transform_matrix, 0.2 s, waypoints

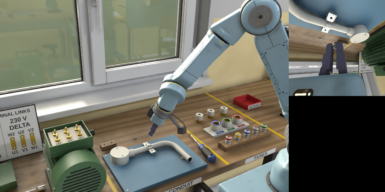R 411 334 119, 28 24 -93, -63 78 1, 8. Base. Camera -311 760 651, 80 -43 -42, -47 -88 1
matrix: -0.725 -0.628 0.281 0.411 -0.581 0.778 0.239 0.334 -0.369 0.010 -0.929 0.119; gripper: 0.008
base: 0.000 0.000 0.000

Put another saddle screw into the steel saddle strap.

matrix: -0.639 -0.688 0.344 0.406 -0.599 0.725 0.338 0.325 -0.483 0.010 -0.876 0.089; gripper: 0.005
